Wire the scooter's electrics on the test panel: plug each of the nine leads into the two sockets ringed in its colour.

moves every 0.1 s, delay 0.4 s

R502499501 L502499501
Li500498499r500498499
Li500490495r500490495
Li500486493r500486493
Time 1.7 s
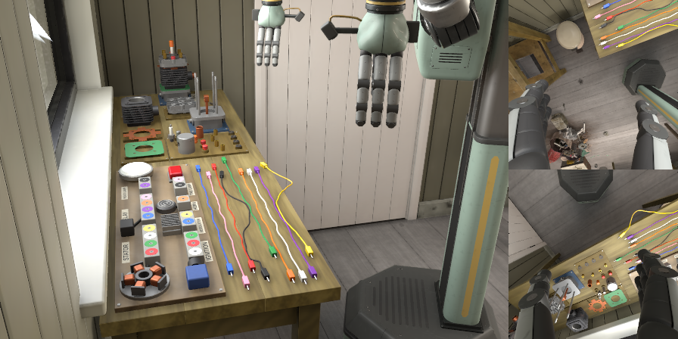C525 R514591650501600501479501402126t500425645i523574647m500574647r477574647e572504698 L551566461500600499520501598126t500576645i523426647m500426647r477426647e576490536

Li500480489r500480489
Li500484491r500484491
Li500487491r500487491
Li500491492r500491492
hold
Li500497498r500497498
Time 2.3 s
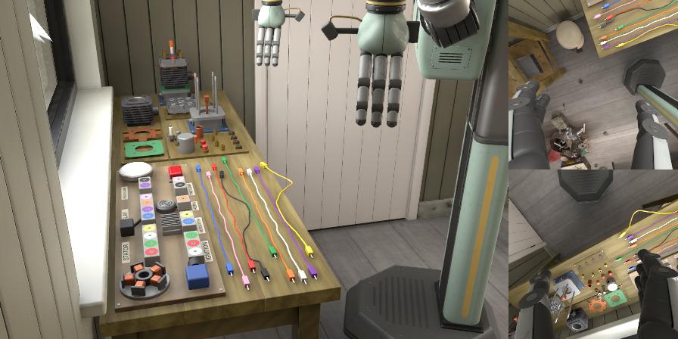C525 R514591650501600501479501402126t500425645i523574647m500574647r477574647e572503698 L551566461501600499520500598126t500576645i523410638m500426647r477410639e576490536

R501498501 L501497501i500495496r500495496
R501493501e499495497 L501492501i500497497r500497497e500494499
R502485501e499487498 L502485501i500497497r500497497e499487499
R502479501e499481498 L502478501i500498498r500498498e499481499
R502475501e500479497 L502474502i500497498r500497498e501480498
